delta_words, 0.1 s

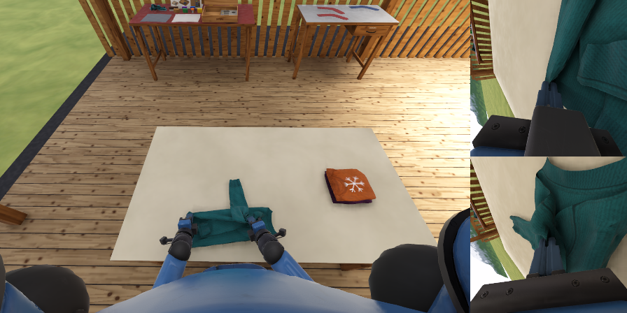R 73 866 257, -27 67 69, 24 74 -63, 3. L -213 881 278, -7 64 76, 6 77 -64, 2. Base. Head -3 54. Camera 910, 0 81 58, 100 0 0

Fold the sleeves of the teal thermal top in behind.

R left 1 up 4 away 7 cw 1 close 2 L left 1 up 1 away 3 tipaway 0 close 2 B500500500
